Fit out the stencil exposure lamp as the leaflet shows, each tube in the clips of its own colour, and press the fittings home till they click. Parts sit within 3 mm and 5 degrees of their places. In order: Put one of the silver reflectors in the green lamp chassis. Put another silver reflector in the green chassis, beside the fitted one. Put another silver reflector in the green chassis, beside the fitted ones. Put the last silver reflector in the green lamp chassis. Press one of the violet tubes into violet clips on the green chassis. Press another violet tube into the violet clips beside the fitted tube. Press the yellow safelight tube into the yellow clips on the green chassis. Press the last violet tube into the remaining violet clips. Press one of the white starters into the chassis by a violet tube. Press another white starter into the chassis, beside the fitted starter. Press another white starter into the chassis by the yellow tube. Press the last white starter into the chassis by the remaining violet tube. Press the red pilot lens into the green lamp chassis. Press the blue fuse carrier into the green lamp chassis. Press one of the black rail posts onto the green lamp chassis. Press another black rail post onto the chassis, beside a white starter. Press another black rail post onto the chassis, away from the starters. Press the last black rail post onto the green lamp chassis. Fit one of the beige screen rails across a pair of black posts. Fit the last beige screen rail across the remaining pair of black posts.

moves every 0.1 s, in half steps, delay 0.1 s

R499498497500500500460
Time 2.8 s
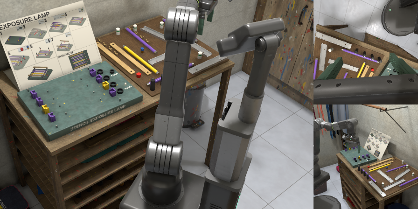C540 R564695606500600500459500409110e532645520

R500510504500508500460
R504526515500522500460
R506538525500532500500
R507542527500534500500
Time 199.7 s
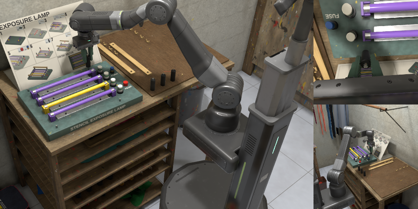C540 R441756627500600500422500437021e519666589

R503512501
R503516501
R502522499
R502526499
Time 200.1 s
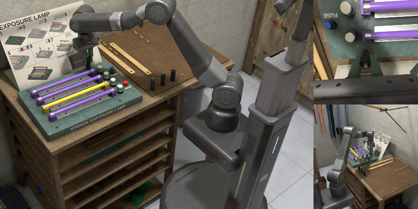C540 R441760628500600500422500437021e518667589

R502520499
R503518501
hold
R503516501
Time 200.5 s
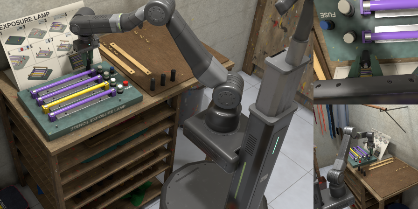C540 R441760628500600500422500437021e518667590

R503506501
R503496501
R504492499
hold
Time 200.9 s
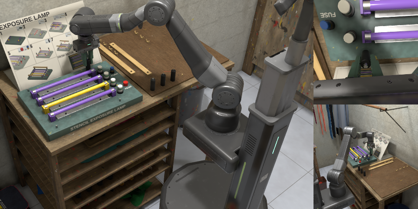C540 R441760628500600500422500437021e518667589

hold
R504496499
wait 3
R504496499500500500513
hold
hold
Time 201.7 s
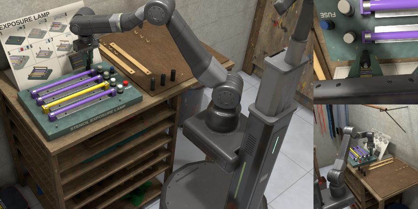C540 R441760628500600500422500437033e518667589

hold
hold
hold
hold
R502470499
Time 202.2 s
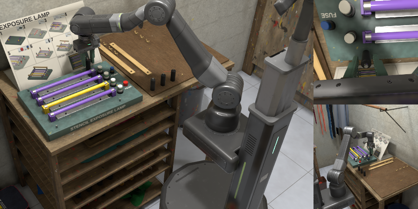C540 R441760628500600500422500437034e518667589

R504440499
R530426499
R559432498
R587454496
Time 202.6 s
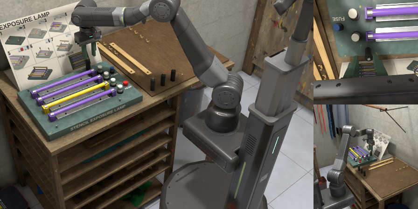C540 R447747627500600500422500437034e527659588

R603480495
R610494495
R610502495
R610506495
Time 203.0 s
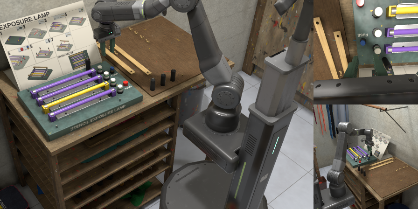C540 R470745626499600500422500437034e544648585

R610508495
R610510495
R609510493
R609510493
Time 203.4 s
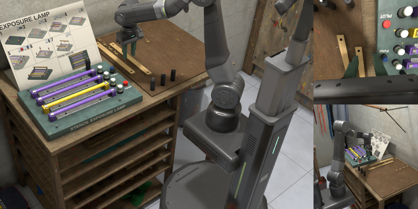C540 R497747625499600500422499437034e560641581

R609510493
R609512496
R609512496
R608512495
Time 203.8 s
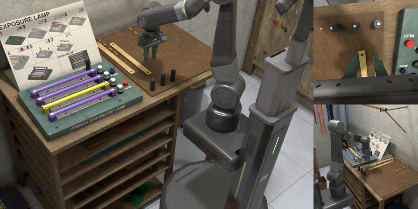C540 R517750624499600500422499437034e576637577

R605510494
R591510496
R573508497
R542504498
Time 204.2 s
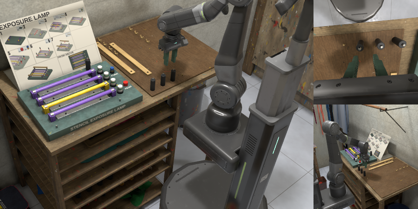C540 R537752623499600500422499437034e588636571

hold
hold
hold
hold
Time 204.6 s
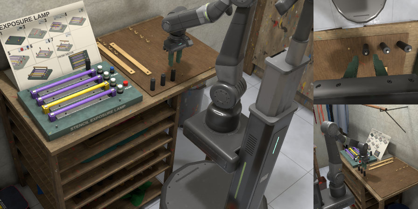C540 R539752623500600500422500437034e589636571

hold
R498500501
hold
hold
R500500500
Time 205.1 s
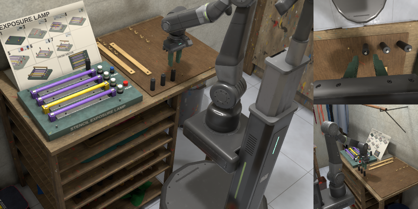C540 R539752623500600500422500437034e588636571

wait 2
R501534497
R501566497
R501572497
R502558499
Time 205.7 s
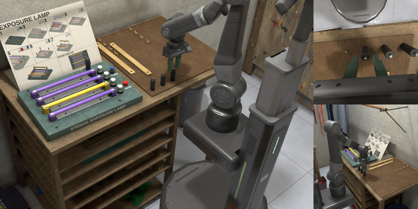C540 R539765623500600500422500437034e580637576

R502534499
hold
hold
R500498500500500500467
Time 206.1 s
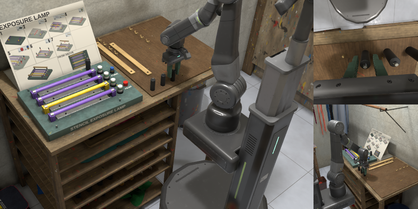C540 R539768623500600500422500437034e577637579

hold
hold
hold
hold
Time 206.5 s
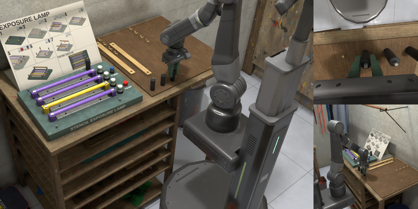C540 R539768623500600500422500437021e577637579

hold
R500478500
R500454500
R502434499
R502424499
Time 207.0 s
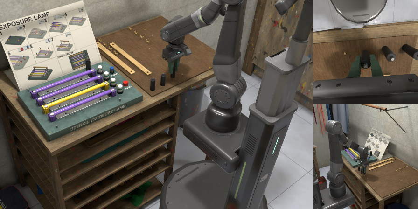C540 R539759623500600500422500437021e584636574

R500430500
R500448500
R501474502
hold
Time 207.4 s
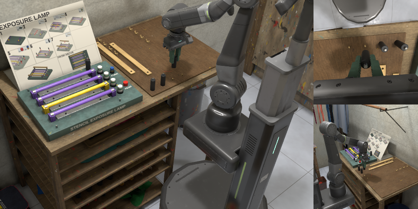C540 R539747623500600500422500437021e592636569

R500500500
hold
hold
B500506500
B500517500
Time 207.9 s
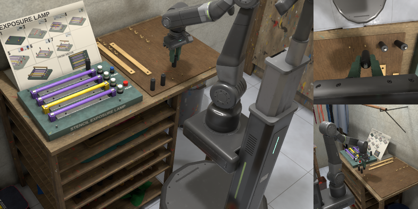C540 R538748623500600500422500437021e591636569

B499529500
B499540500
B499549500
B498556501
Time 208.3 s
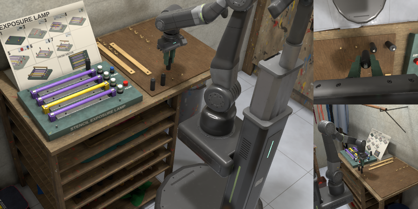C540 R526748612500600500422500437021e578636558

B498561501
B498564500
B499565500
B499562500
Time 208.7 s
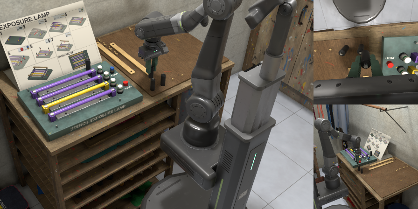C540 R504748594500600500422500437021e557636540

B498557501
B498551501
B499543500
B499532500
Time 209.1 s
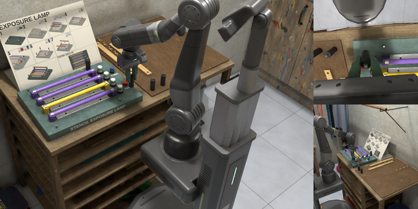C540 R488748580500600500422500437021e540636526

B499521500
hold
hold
hold
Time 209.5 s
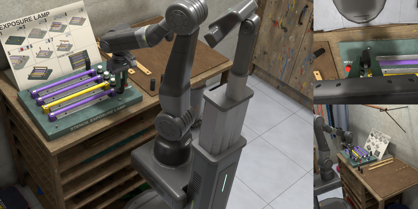C540 R483748575500600500422500437021e536636522

hold
hold
hold
hold
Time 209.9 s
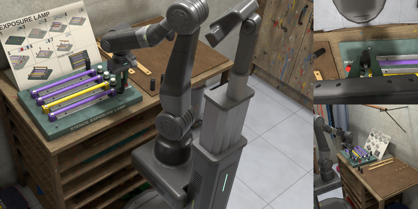C540 R483748576500600500422500437021e536636522

R494516494
R491530490
R489536491
R493534493
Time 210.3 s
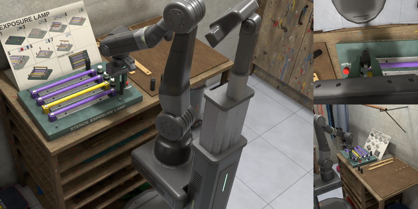C540 R481753574500600500422500437021e532636525

R497522495
hold
hold
hold
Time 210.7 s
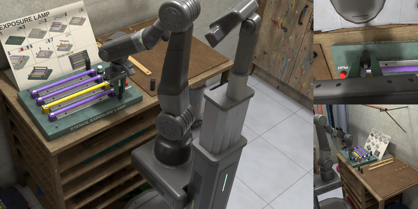C540 R481756574500600500422500437021e530636526

R501502502
R499506503
R501512502
R500518500
R500522500
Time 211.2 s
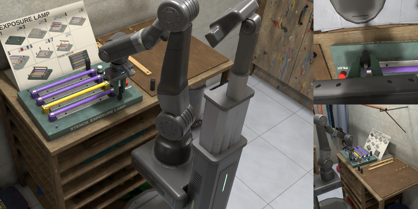C540 R481758574500600500422500437021e528636527

R500524500
R500518500
R500514500
R500516500
